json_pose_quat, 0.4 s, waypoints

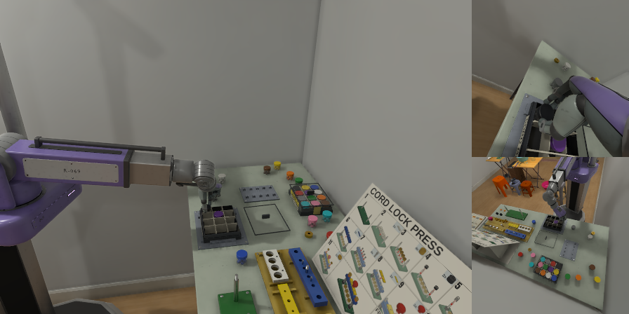R 590 249 858, 0 0 -100, -5 100 0, 28, tips 16 22 122, 24 65 123, 6 65 123, -8 29 64, -17 31 57. Base. Camera 823 -731 1539, -11 90 -43, 99 13 1
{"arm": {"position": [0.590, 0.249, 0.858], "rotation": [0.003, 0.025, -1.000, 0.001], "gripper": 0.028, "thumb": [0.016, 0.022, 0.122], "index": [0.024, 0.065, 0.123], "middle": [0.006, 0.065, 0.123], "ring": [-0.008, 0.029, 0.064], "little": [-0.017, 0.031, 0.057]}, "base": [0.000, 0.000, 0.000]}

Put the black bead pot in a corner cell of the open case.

{"arm": {"position": [0.590, 0.249, 0.856], "rotation": [-0.002, 0.023, -1.000, 0.001], "gripper": 0.015, "thumb": [0.016, 0.021, 0.122], "index": [0.025, 0.065, 0.123], "little": [-0.016, 0.031, 0.058]}}
